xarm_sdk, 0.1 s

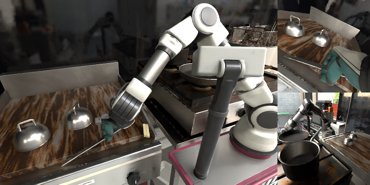R 473 496 51, -2 19 -98, 99 10 0, 6, tips 18 32 106, 18 61 108, 6 45 63, -10 43 55. Camera -6 533 497, 83 -32 -46, -36 -93 -1
arm.set_servo_cartesian([472.6, 496.4, 50.6, 179.8, -11.2, 95.9])
arm.set_gripper_position(49)
arm.move_thumb(17.7, 32.2, 106.4)
arm.move_index(17.9, 60.6, 108.3)
arm.move_middle(6.3, 44.7, 62.6)
arm.move_ring(-10.2, 42.9, 55.4)

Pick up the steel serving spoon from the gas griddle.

arm.set_servo_cartesian([493.5, 498.3, 71.8, 179.9, -12.0, 95.8])
arm.set_gripper_position(0)
arm.move_thumb(17.9, 41.1, 100.7)
arm.move_index(19.3, 50.9, 102.9)
arm.move_middle(6.4, 44.8, 62.6)
arm.move_ring(-10.2, 42.1, 55.9)
